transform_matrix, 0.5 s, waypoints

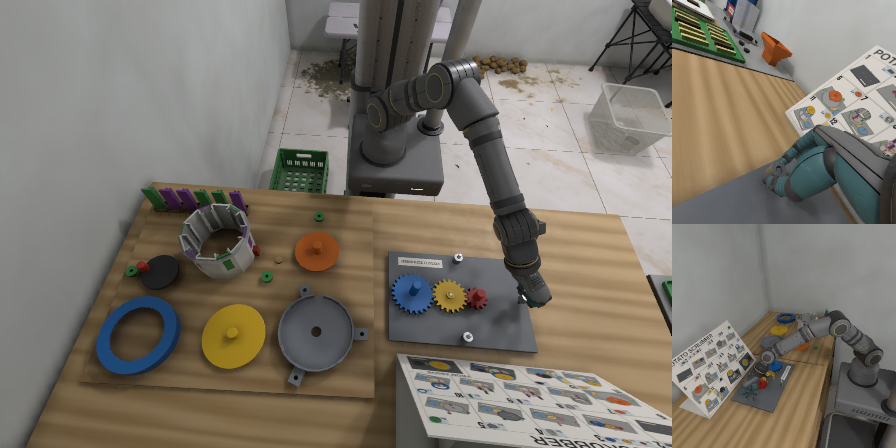R 536 324 891, -9 15 -98, 87 50 0, 6, tips 13 27 104, 13 53 105, 5 37 53. Base. Camera 830 -87 1621, -53 -4 -85, -8 100 0
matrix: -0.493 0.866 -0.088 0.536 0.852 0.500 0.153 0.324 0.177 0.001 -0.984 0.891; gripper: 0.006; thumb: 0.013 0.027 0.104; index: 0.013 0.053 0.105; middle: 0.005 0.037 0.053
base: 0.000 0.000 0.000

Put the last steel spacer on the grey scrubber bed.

matrix: -0.492 0.866 -0.088 0.537 0.853 0.500 0.154 0.323 0.177 0.001 -0.984 0.876; gripper: 0.000; thumb: 0.016 0.042 0.099; index: 0.015 0.038 0.100; middle: 0.005 0.038 0.052
